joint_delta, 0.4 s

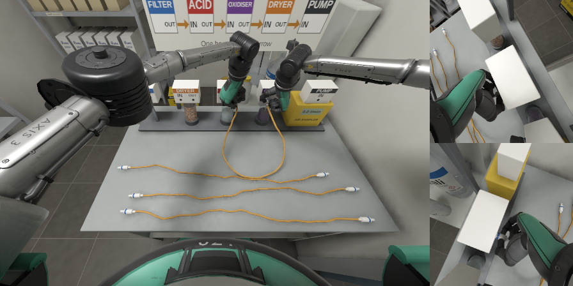R joints 101 45 -107 91 -102 70 -28, 592 -196 149, 37 51 -78, -2 -83 -56, 1, tips 18 35 105, 18 58 108, 7 45 63, -10 44 56, -22 42 51. L joints 94 -7 -97 42 -92 85 -31, 591 -91 154, 16 -53 -83, 7 -83 55, 0, tips 13 -40 105, 18 -62 108, 6 -45 62, -10 -43 56, -22 -42 51. Torso joints 289. Base. Head 0 49. Camera 112 0 535, 60 0 -80, 0 -100 0

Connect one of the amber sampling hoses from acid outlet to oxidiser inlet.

R501502500505499501503499t501514493i503484491m500500499r500500500l500500499 L501506500510500501501500t508480486i504522486m500501501r499500501l500500500 B500500500 E500500
